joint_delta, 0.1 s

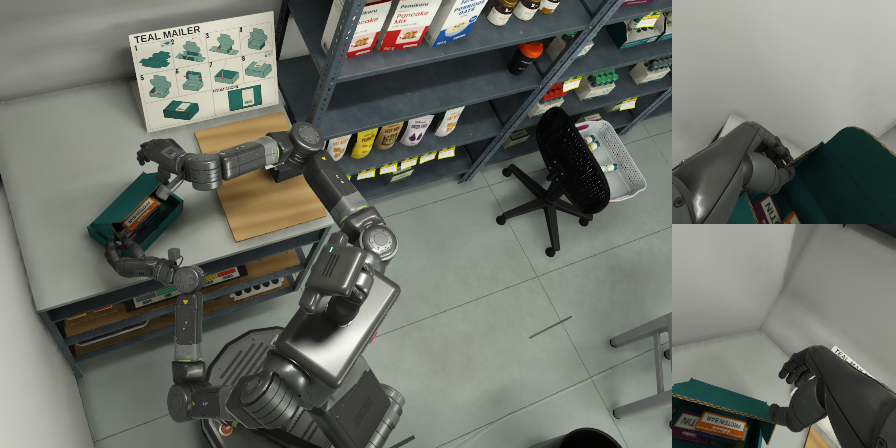R joints 90 25 -69 97 41 -93 74, 585 -73 1124, 27 6 -96, 95 -19 25, 39, tips 15 20 124, 21 74 125, 4 74 126, -12 74 122, -27 76 109. L joints 28 12 -45 105 -43 -73 145, 577 80 974, 90 -38 -21, -39 -92 0, 0, tips 16 -40 124, 22 -54 125, 4 -53 125, -13 -56 120, -27 -50 109. Torso joints 302. Base. Camera 29 537 2620, 6 -46 -88, -82 -53 22

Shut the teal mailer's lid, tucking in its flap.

R529444504389588509402500t501500500i500500500m500500500r500499500 L498500499496503504502500t501482493i498511495m500509496r500500500l498499500 T502 B500500500
